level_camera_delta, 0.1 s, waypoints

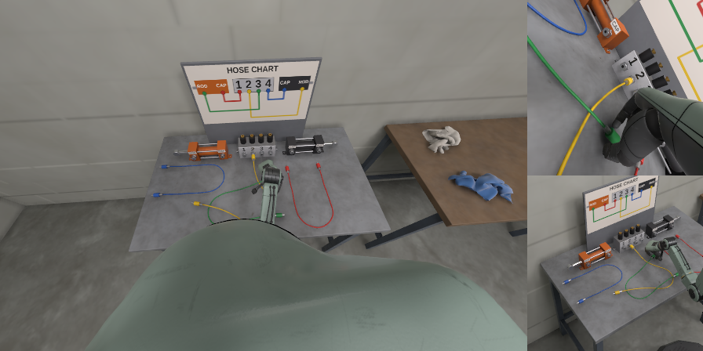R 34 811 505, 30 94 13, -40 0 92, 19, tips 19 29 149, 20 83 150, 8 52 89, -13 48 79. Base. Head -20 57. Camera 831, 0 84 54, 100 0 0

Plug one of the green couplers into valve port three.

R500499500500501500492t500506500i500495500m500500500r500500500 B500500500
